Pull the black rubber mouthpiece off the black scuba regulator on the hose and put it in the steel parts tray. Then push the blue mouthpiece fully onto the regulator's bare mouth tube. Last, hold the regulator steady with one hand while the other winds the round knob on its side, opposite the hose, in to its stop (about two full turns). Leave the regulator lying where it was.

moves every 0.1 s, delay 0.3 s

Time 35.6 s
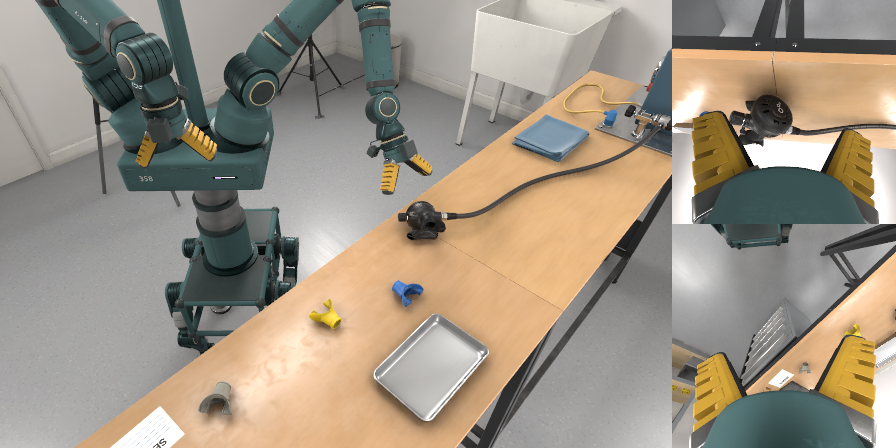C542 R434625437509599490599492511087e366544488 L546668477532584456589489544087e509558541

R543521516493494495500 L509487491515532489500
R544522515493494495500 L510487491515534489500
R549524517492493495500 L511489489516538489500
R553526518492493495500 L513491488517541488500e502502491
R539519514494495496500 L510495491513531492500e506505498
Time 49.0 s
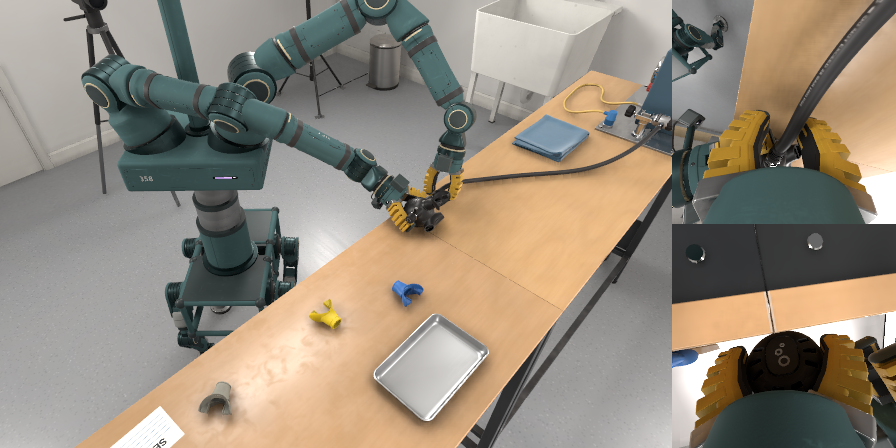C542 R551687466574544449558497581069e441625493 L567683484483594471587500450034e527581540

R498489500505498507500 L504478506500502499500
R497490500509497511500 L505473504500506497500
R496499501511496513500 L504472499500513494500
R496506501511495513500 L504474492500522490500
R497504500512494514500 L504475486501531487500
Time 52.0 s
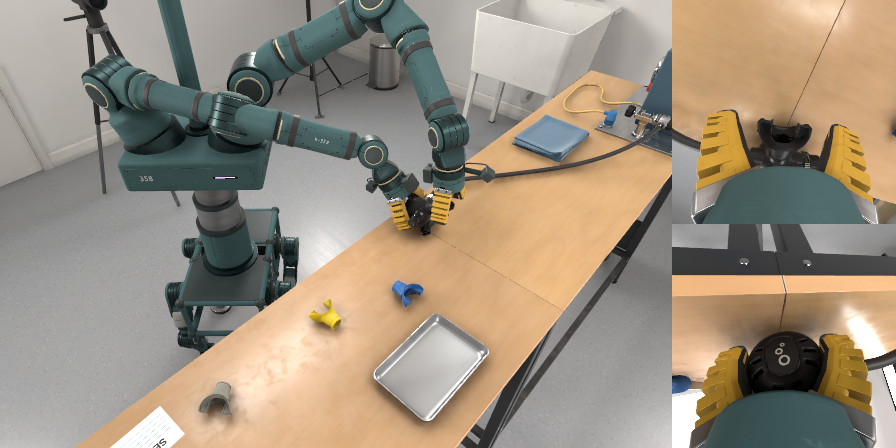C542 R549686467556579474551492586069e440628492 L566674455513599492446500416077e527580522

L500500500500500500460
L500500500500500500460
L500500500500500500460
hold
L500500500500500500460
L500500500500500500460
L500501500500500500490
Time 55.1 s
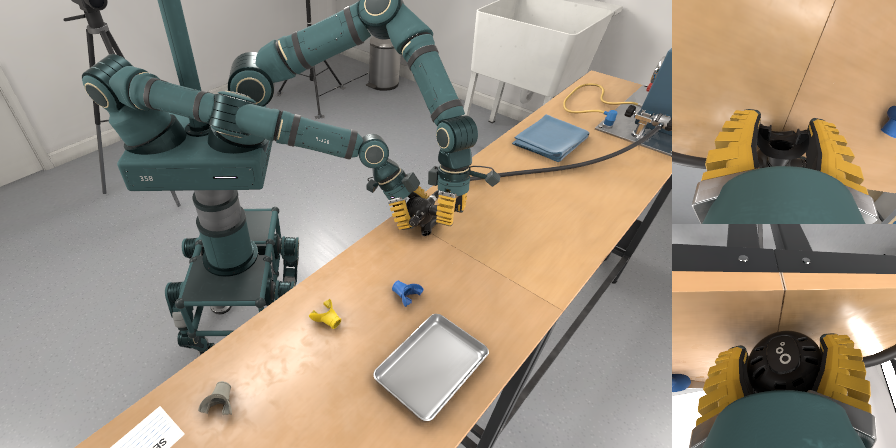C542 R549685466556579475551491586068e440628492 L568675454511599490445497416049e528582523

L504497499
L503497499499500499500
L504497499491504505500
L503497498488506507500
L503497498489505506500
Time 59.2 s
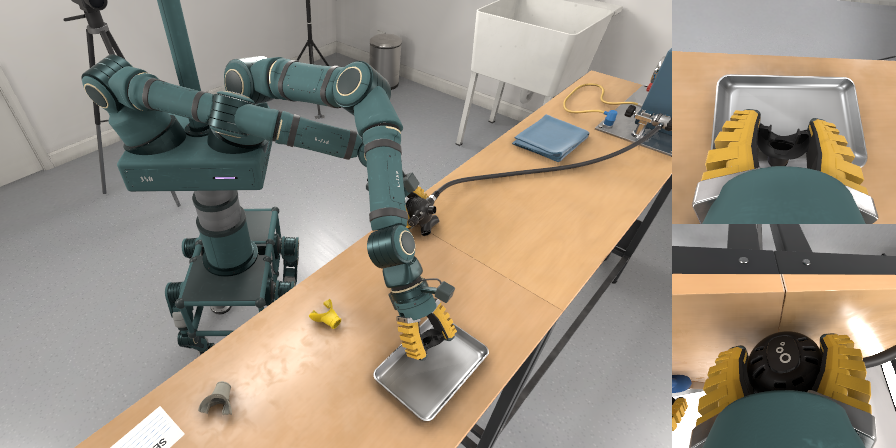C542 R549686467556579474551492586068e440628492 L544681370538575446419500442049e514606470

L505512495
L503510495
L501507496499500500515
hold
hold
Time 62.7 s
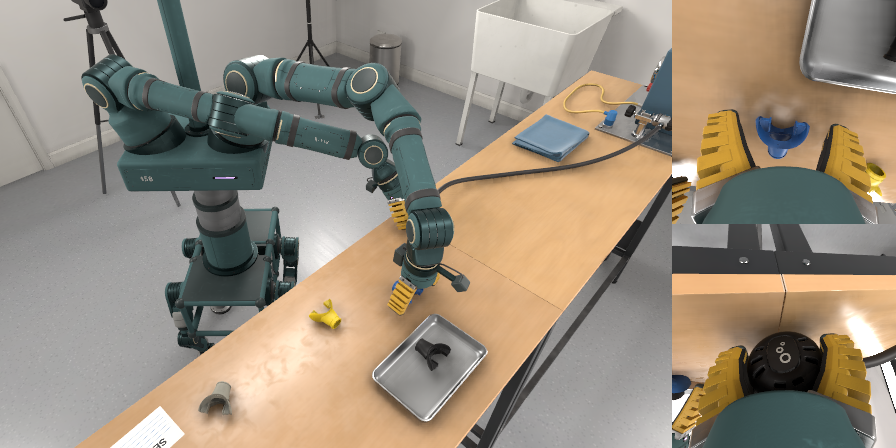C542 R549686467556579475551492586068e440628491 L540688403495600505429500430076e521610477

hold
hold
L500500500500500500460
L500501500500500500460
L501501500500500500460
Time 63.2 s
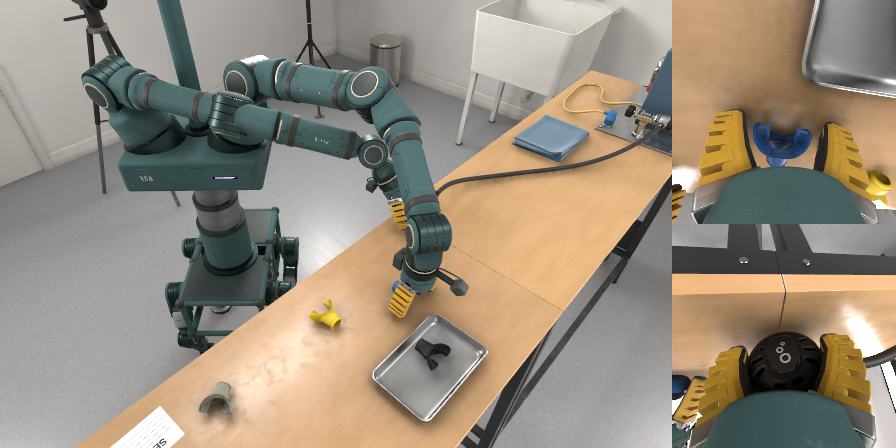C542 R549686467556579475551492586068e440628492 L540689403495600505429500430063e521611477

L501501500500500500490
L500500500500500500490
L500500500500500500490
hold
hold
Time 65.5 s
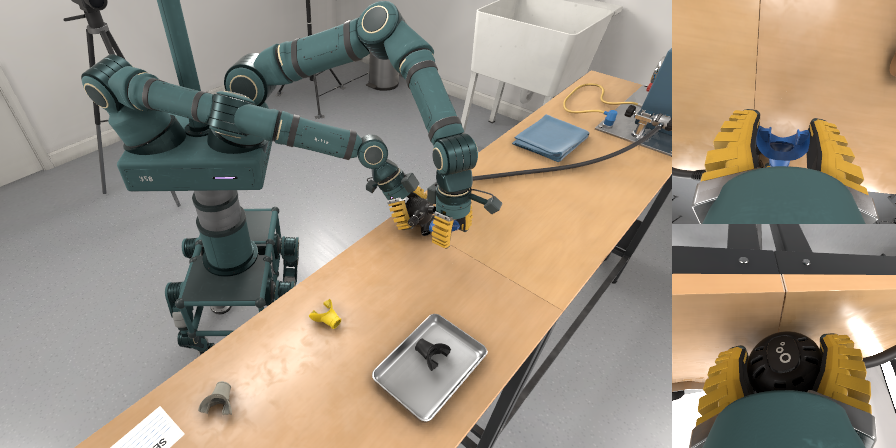C542 R549686467556579475551492586068e440628492 L567670437512599491427502431050e528586513

L493505514500500499500
L492505509
L495503506
hold
hold
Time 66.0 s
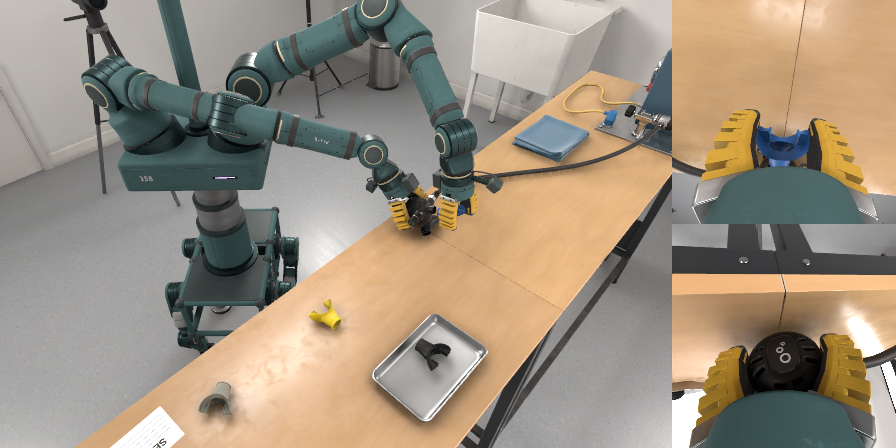C542 R549686467556579475551492586068e440628492 L568672449516598488427503431050e527581519

hold
L499502501498501500500
L499504501497502500500
L498504502
L498502502499501500500
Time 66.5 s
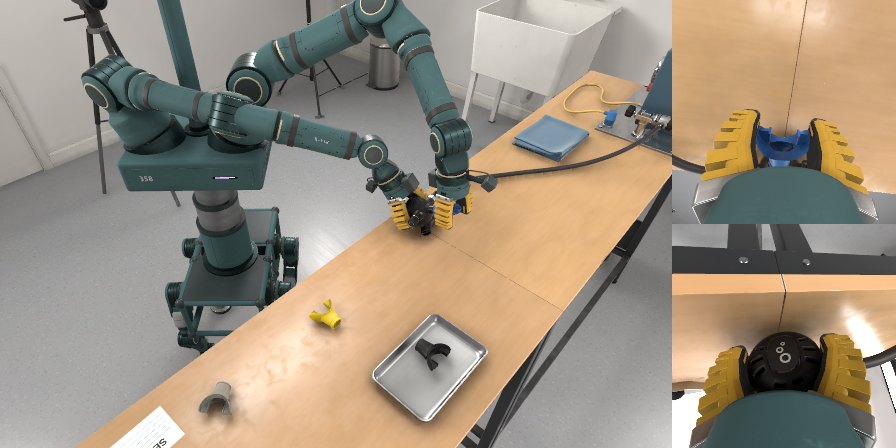C542 R549686467556579475551492586068e440628492 L568672450516598487427503432050e527581520

L498501502
L498501502
L499502503
L501501503
L501501503
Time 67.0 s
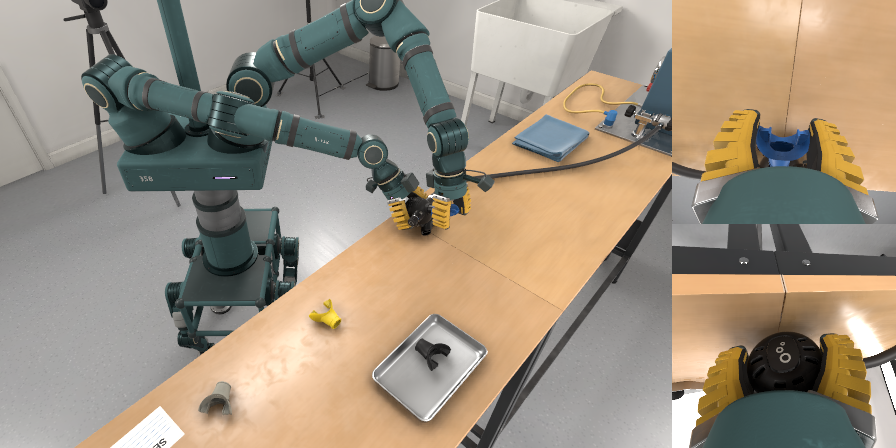C542 R549686467556579474551492586068e440628491 L567673450516597484426501433050e527580522

L502500502500499500500
L503500503499496501500
L503500504498492502500
L503501504498490502500
L502501503498490502500
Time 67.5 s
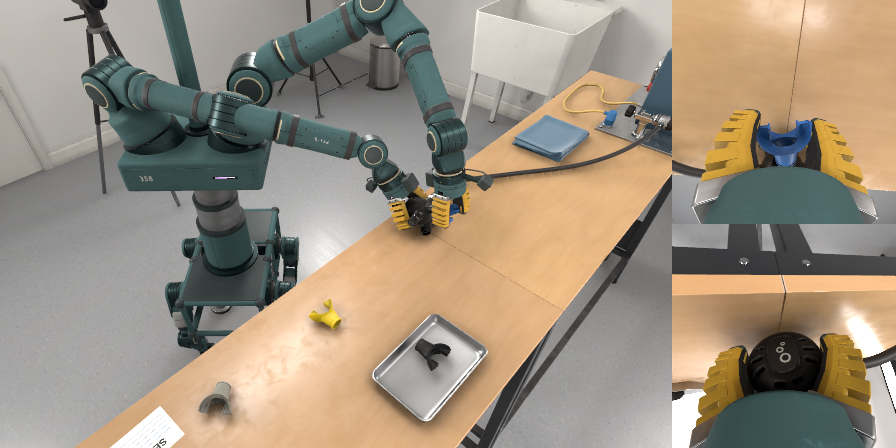C542 R549686467556579475551492586068e440628492 L567674452516597484427501431049e527580522

L502501502498491502500
L501500503498493502500
L499500502498496501500e501501504
L497501501500498500500
R501502499 L496502501505498497500
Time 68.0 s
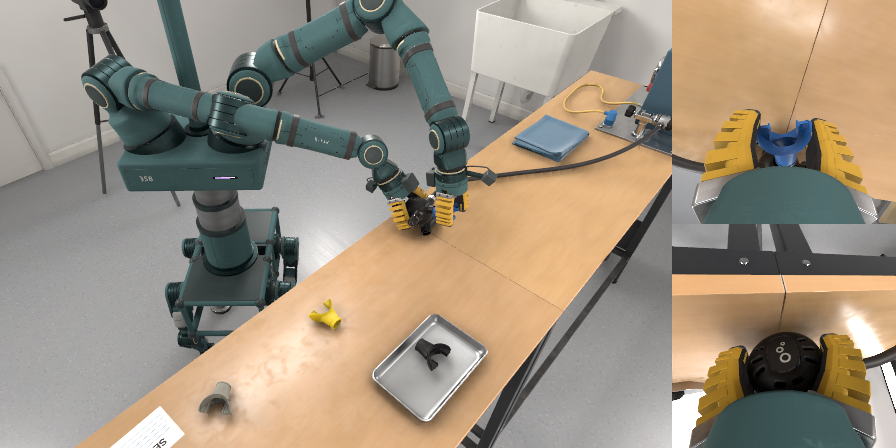C542 R549686467556579475551492586068e440628492 L568674454515597483439495421049e527579523

R502502498 L496503502509496495500
L495503502512495493500
R503501497 L495504503511495494490
L494504503502499500500
L495504504492503507500
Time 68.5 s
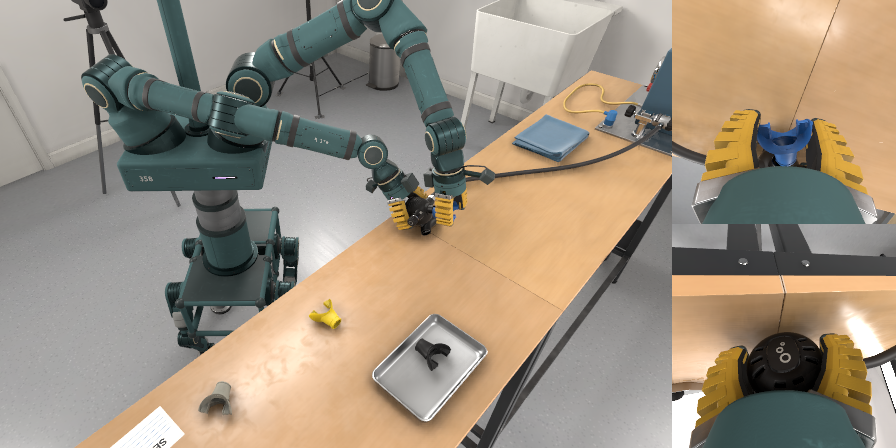C542 R549686467556579475551491586068e440628492 L568674454523597492444506418049e525577519

R502501498 L495504503486506511460
L494504502485506512490
R502501497 L494505501485506512490
L494505501486506511490
L495505502491505508500
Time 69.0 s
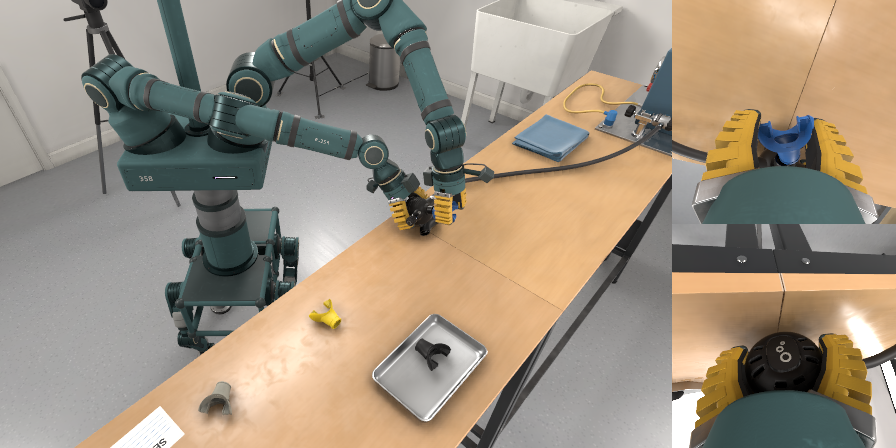C542 R549686467556579474551492586067e441629493 L567673455514597479440492420048e526579525

hold
hold
L495505502
L495505502
hold
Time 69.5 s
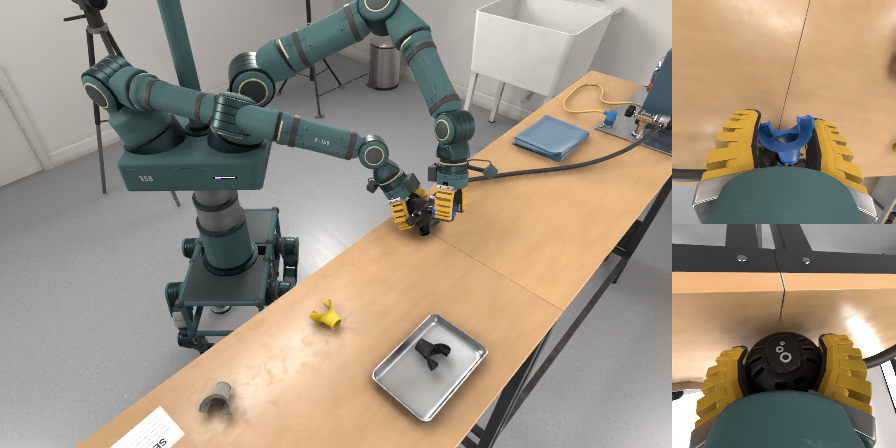C542 R549686467556579475551492586067e441629493 L567673454504594466437476426048e529585534

hold
R501501498 L496504502
R500501499 L497503501500500501500
R499501500 L500501500
R498501500 L502499498
R498502500 L506497496
L509496492500500500490
L512498486504500501490
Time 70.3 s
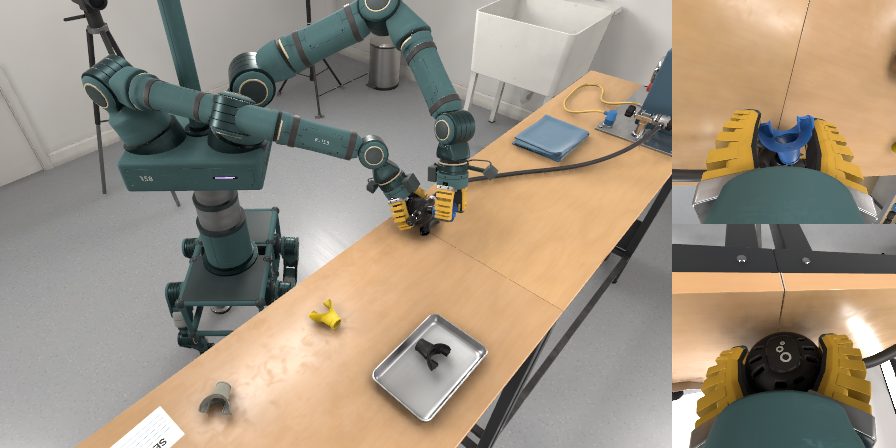C542 R549686467556579475551492586067e440628492 L568673454503594466437475426047e529585534

L513501479508499502490
L512506475510499503500
L511512477511499503500
L510518481510499502500
L509522484508499501500
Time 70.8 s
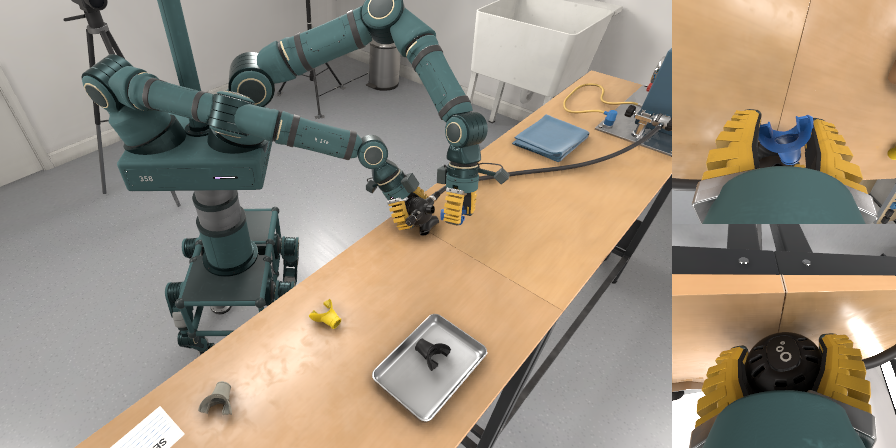C542 R549686467556579475551492586067e440628492 L573673448501596472438479424047e532591524

L507521489505499501500
L506515493503500501500
L504508496502500500500
L501503498
hold
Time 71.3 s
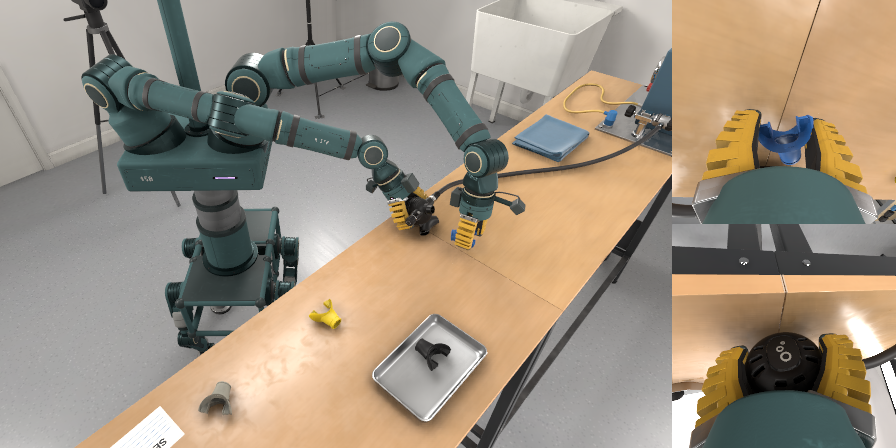C542 R549686467556579475551492586067e440628491 L577682439497599486440487421047e534603510

L500500500
hold
L501504500
L501507500500501499500
L501510500500502499500
L501511499500502499500
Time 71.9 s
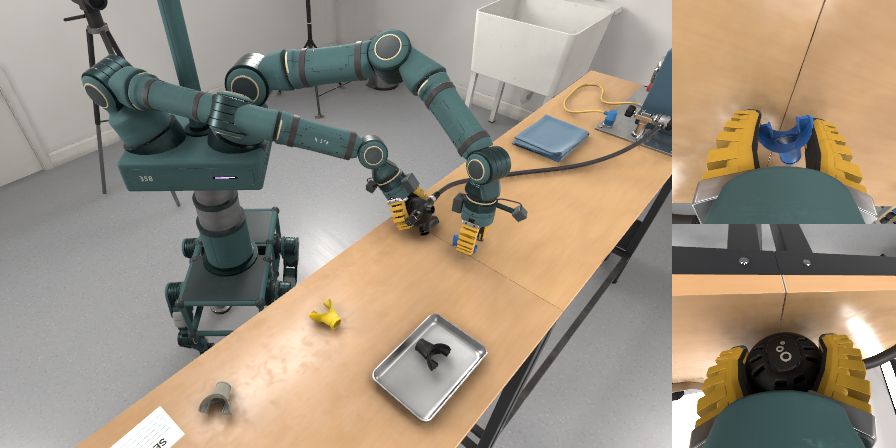C542 R549686467556579475551492586067e440628492 L578683439497599487440488421047e534604509

L501510499500501499500
L501506500500500499529
L500503500
hold
hold
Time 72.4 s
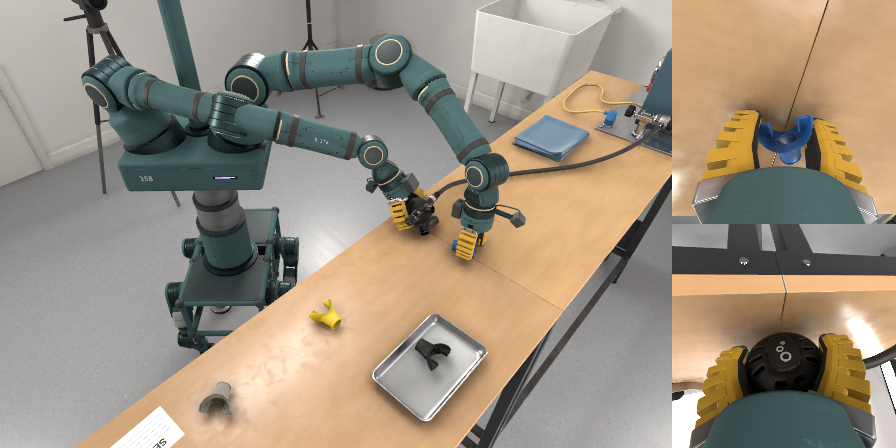C542 R549686467556579475551492586067e440628491 L578688439499599487438489422047e534606508

hold
hold
hold
L501496500501498501500
L501491500502496501500
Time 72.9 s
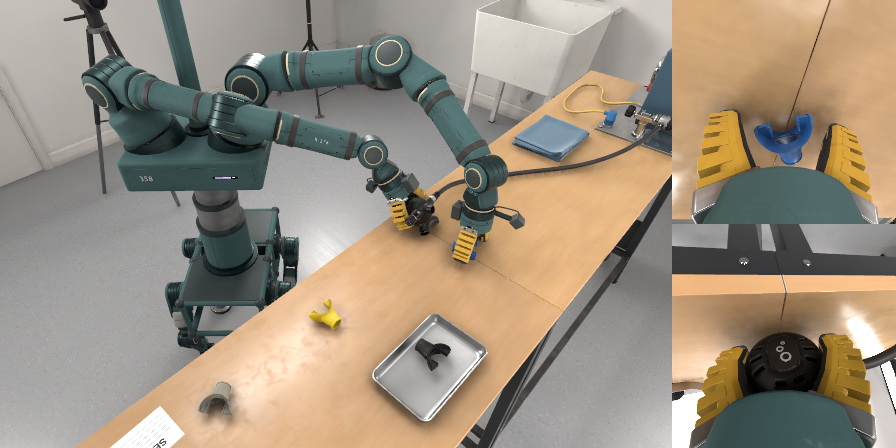C542 R549686467556579475551492586067e440628492 L578688439499599487438489422075e534606508

L501487499504491502500
L502486498507488503500
L503488497508485504500
L504490497508485503500
L504493498507487503500
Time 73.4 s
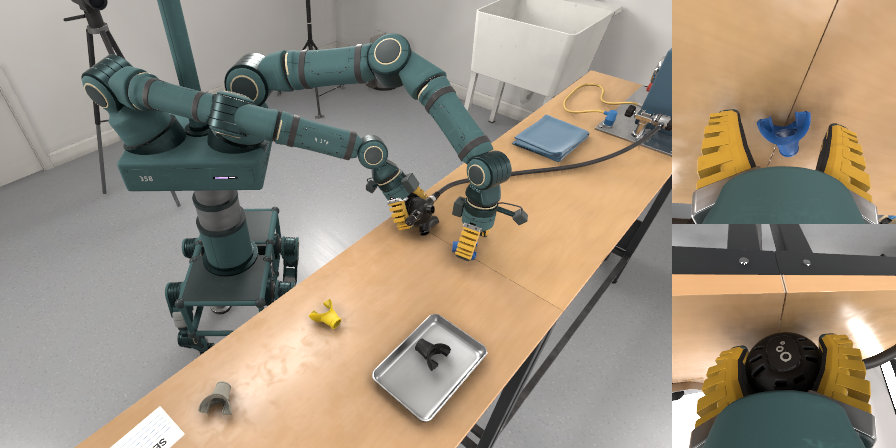C542 R549686467556579475551492586067e440628492 L579684438497600492447492415075e533605506

L503494498505490502500
L501498499503495501500
hold
hold
hold
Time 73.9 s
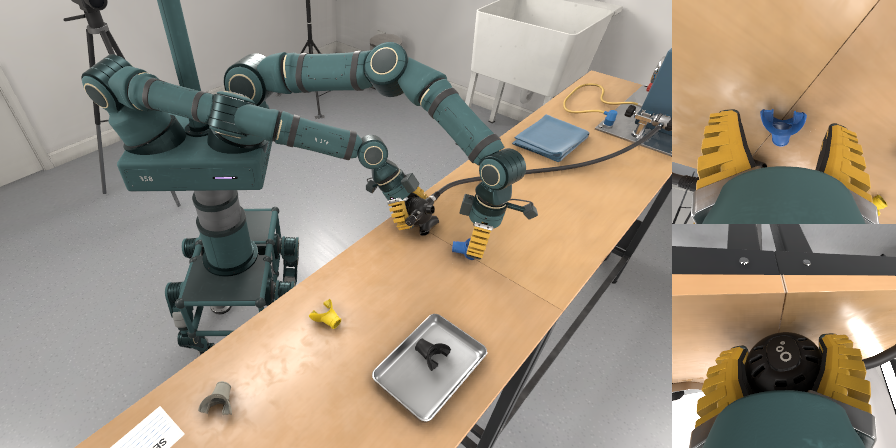C542 R549686467556579475551492586067e440628491 L580680437494600502465499406075e532607499

L500506500500498500500
L500512500501496500500
L499518500501496500500
L499519500500497500486e502511501
L499517500e502511502
L500511500
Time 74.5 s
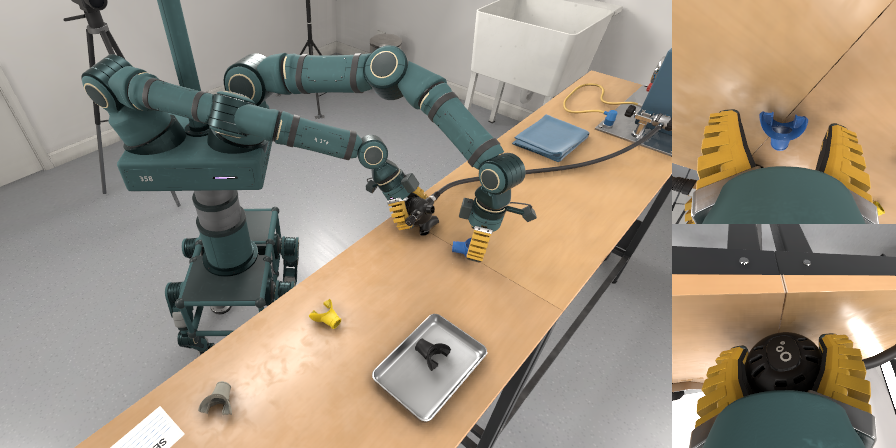C542 R549686467556579475551492586067e440628492 L580684438493600502469500405075e532609498

L500505500
L499502500
hold
L500500500500500500460
L501500500500500500460
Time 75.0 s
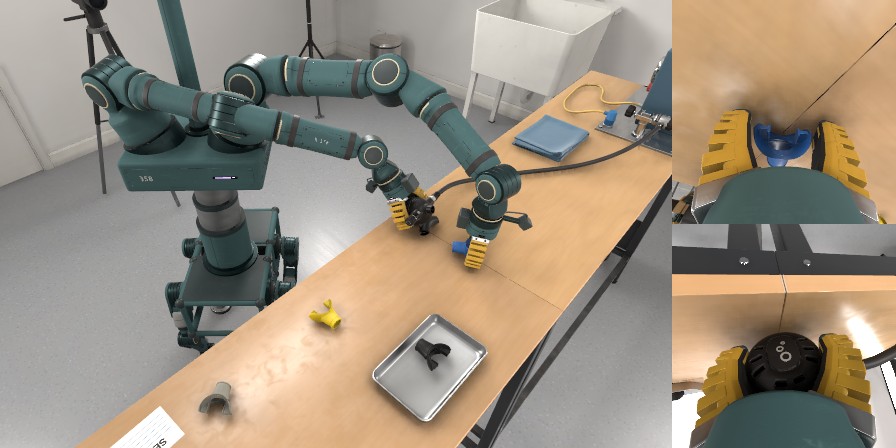C542 R549686467556579475551492586067e440628492 L580689438493600502470500404062e532612498

L501500500500500500460
L500501499500500500490
L500501499500500500490
L500500500500500500490
L500500500
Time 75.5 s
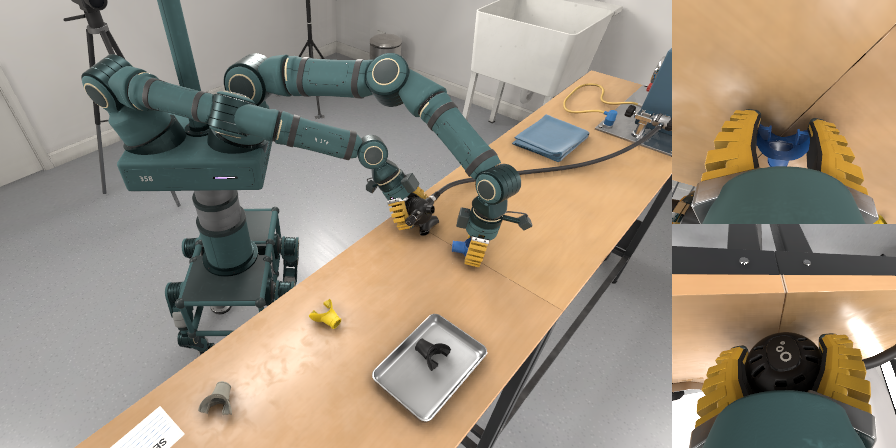C542 R549686467556579475551492586067e440628492 L580689438493600502470500404049e532612498

hold
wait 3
L500496500
L500490500
L500481501499503499500
L498475502498506497500
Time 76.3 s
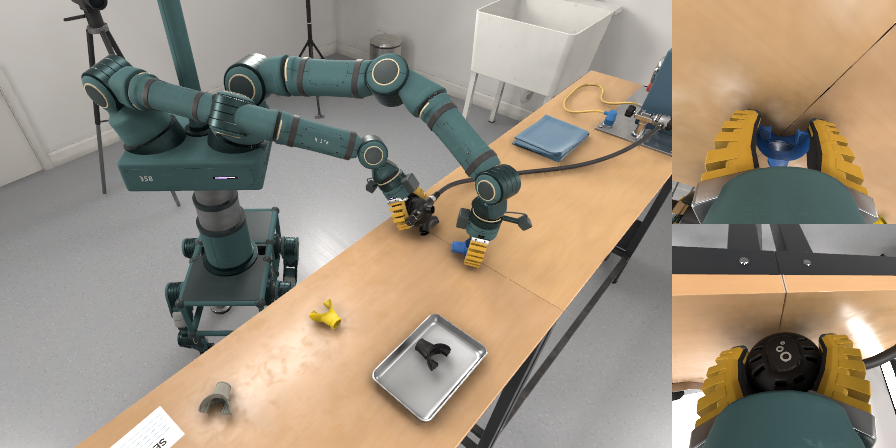C542 R549686467556579475551492586067e440628492 L580689438493600502470500404049e532612498

L496469504494513494500
L492468507492519491500
L486472513490526487500
L480478516490529484500e491453543
L479486518491526485500e489460538
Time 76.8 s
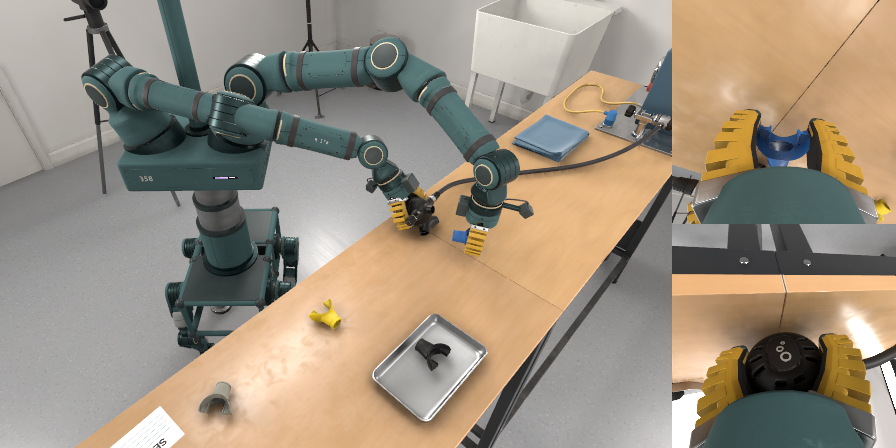C542 R549686467556579475551492586067e440628492 L578678439500600497458497409049e532598506

L481494516494518490500
L485500513497510494500
L489503510499505498500
L494503507
L497502505
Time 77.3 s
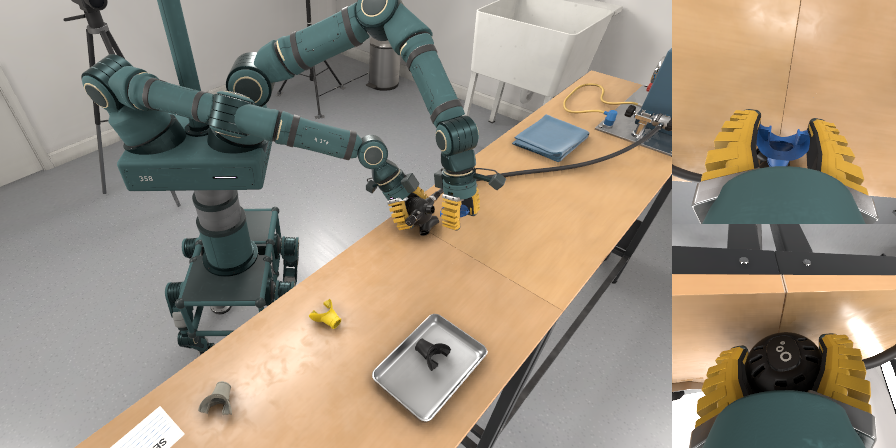C542 R549686467556579475551492586067e440628492 L569670447518596480425500434049e526579522

hold
hold
L500501500
hold
hold
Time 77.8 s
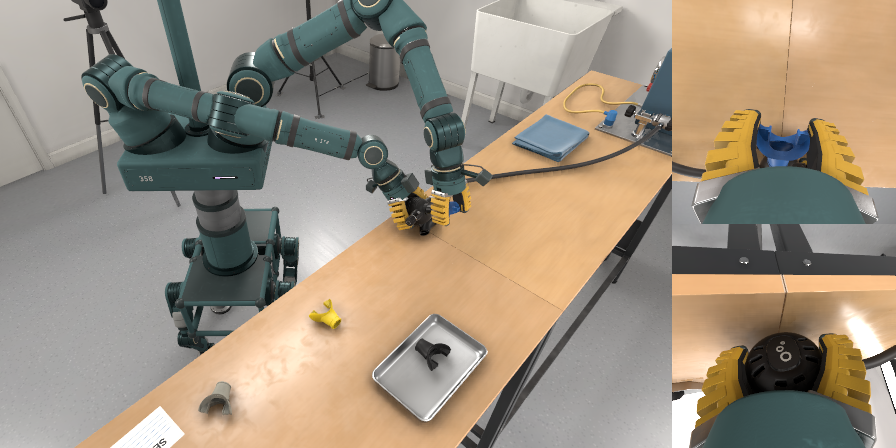C542 R549686467556579475551492586067e440628492 L566670449518596479424500435049e526578523

hold
L501502499502499499500
L501505498504498499500
L499505499
L498503501
L498501502
